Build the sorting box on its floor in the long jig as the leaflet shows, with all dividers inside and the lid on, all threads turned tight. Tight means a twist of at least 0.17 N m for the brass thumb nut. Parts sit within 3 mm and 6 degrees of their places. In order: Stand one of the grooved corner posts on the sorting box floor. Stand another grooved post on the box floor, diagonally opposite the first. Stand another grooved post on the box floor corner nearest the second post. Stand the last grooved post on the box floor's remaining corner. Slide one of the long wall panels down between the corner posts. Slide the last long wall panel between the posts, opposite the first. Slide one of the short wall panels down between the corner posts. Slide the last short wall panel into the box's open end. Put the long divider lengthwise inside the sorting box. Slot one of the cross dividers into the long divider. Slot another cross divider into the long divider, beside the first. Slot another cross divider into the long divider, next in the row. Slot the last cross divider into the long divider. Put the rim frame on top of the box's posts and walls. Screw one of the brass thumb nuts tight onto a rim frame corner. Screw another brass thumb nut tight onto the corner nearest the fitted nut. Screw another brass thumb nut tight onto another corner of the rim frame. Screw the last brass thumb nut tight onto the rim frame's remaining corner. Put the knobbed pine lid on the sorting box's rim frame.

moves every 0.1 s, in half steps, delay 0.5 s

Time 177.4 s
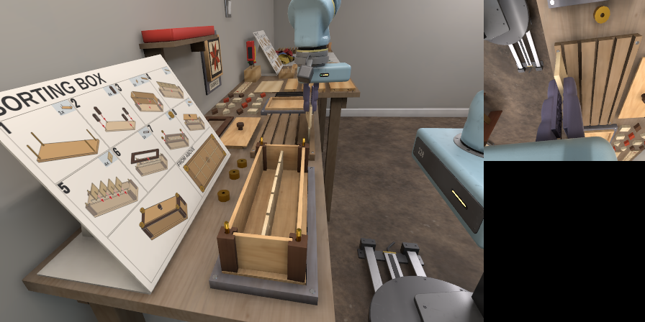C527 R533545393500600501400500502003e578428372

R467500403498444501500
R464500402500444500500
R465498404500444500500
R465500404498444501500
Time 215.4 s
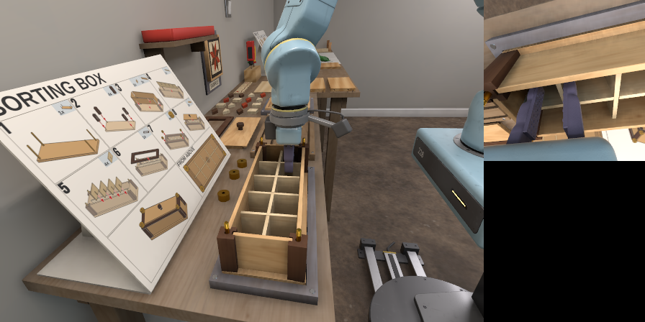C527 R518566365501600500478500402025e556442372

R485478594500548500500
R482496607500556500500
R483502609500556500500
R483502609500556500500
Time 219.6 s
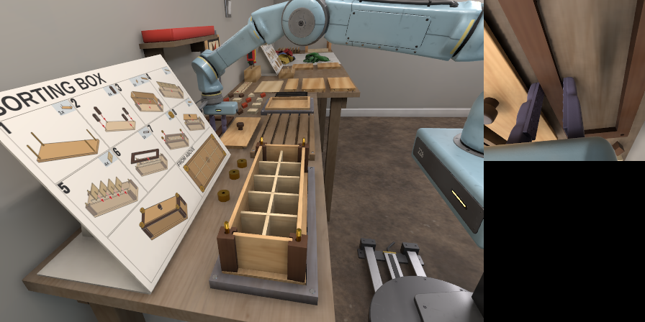C527 R473578457500600501402500522021e536498414

R510464499
R528446496
R554442493
R574444490
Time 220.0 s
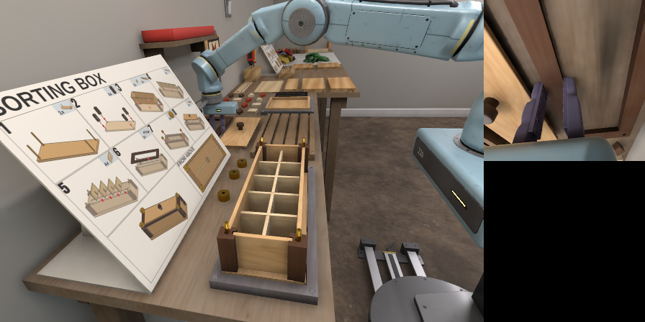C527 R473578457500600501402500522020e536499414

R582442490
R586440488501498498500
R588440480
R581448463
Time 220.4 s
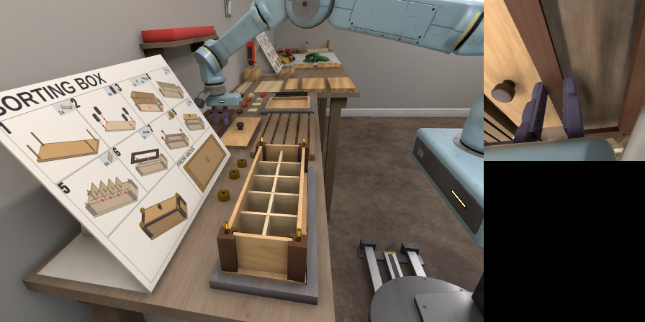C527 R479569457500600501402499522020e539484412

R566460438
R552472417
R535486401
R525496395
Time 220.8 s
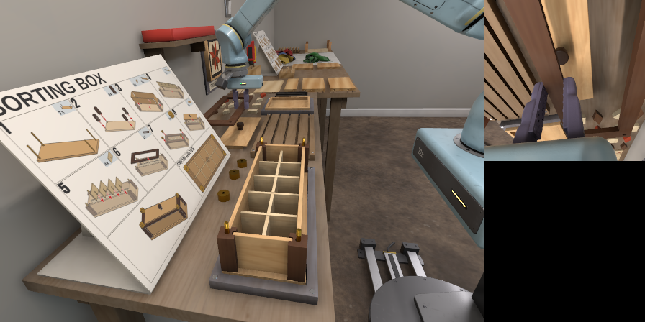C527 R498556454500600501402500521020e550461408

R520500393498500499500
R520500393
R518500393
R516500392
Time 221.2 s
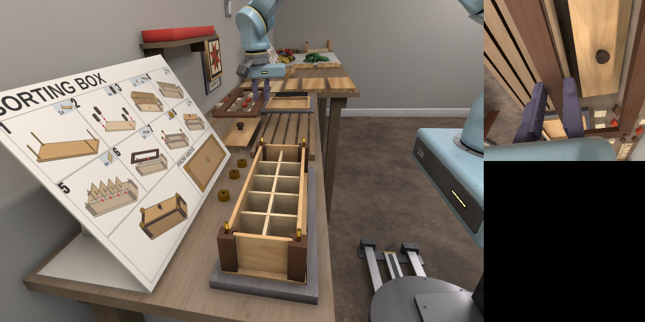C527 R510549437500600501402500522020e559446396

R514498392
R512500393e515482450
R508500394
R505500393
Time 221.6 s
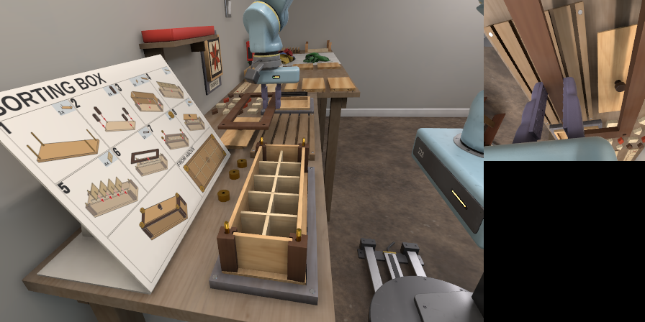C527 R514550413500600500402500522020e562439383

R505498391
R503498393
R502500394500500500500
R501500392
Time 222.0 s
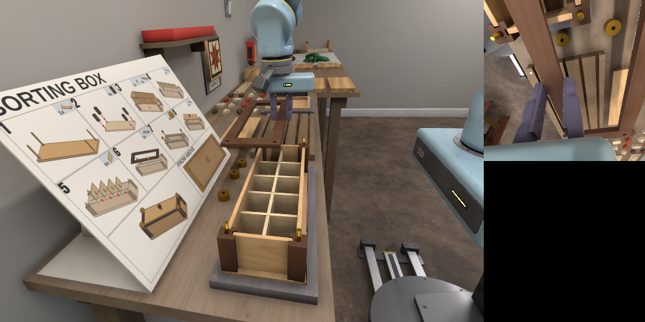C527 R516550390500600500402500522020e565435371

R502500396
R503504406
R501516437
R500522469
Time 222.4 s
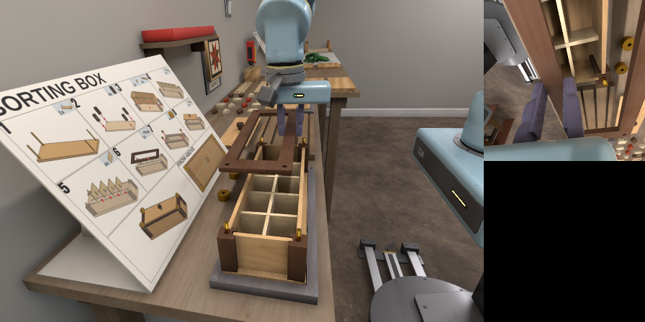C527 R517549366500600501402500522020e567434358

hold
R499502498
hold
hold
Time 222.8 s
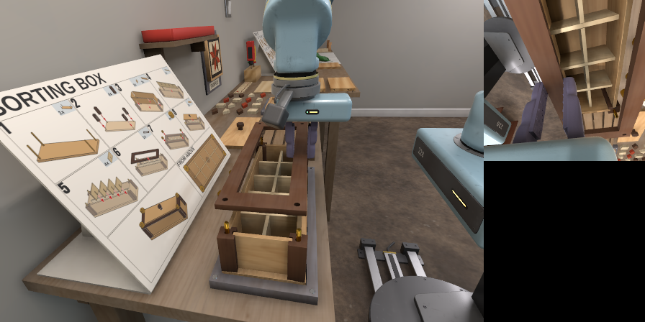C527 R517551346500600501402500522020e568436347

R500506500501502502500
R500512500501502504500
R502514499
R500510500
R500506500
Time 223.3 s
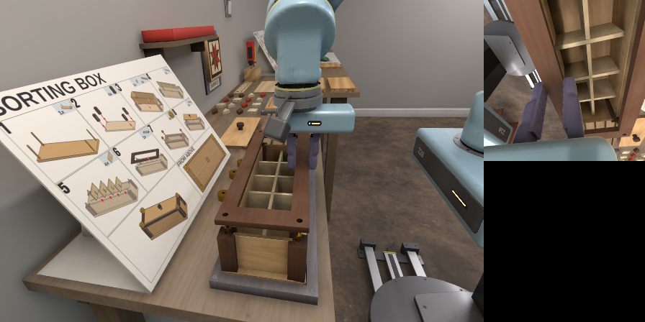C527 R517553345500600500402500522020e567437346

hold
hold
hold
R500506500
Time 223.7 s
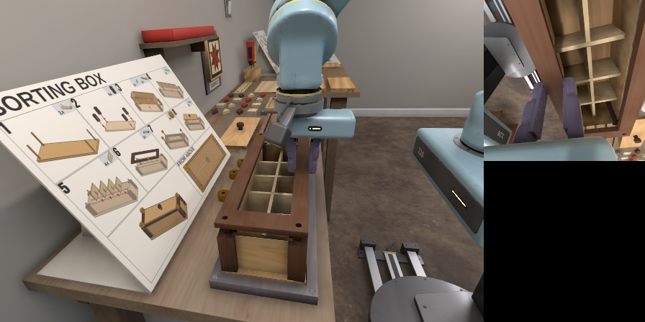C527 R517555345498600501403498523020e566438345

R500514500
R500514500
R500510500
hold
hold
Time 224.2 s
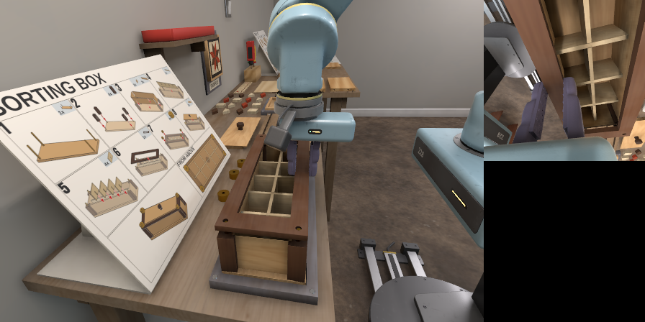C527 R517556345498600501403498523020e565438345

R500502500500500500510
R500502500500500500508
hold
hold
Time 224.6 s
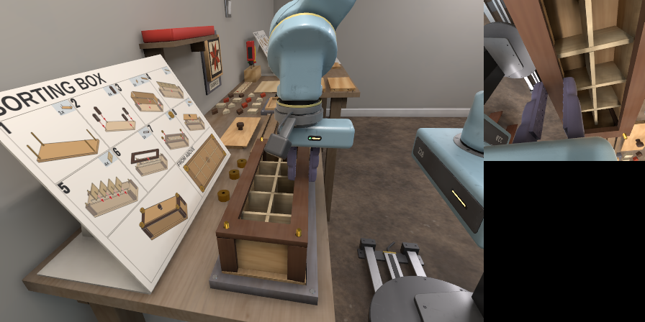C527 R517558345498600501403498523020e564439345

R498498501
R494484502
R490468507500496500500
R486458523500474500500
